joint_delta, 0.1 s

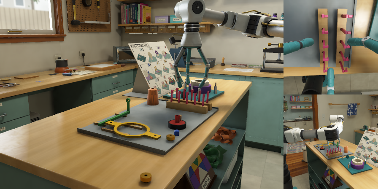R joints 106 57 -88 102 -83 99 -6, 508 -239 114, 0 0 -100, -63 -78 0, 76, tips 0 -45 200, 38 22 200, -38 22 200. Torso joints 278. Camera 278 780 311, 39 -89 -23, -92 -39 -1

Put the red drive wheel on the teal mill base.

R498428501505513490288501t500500499i500500500m500500500
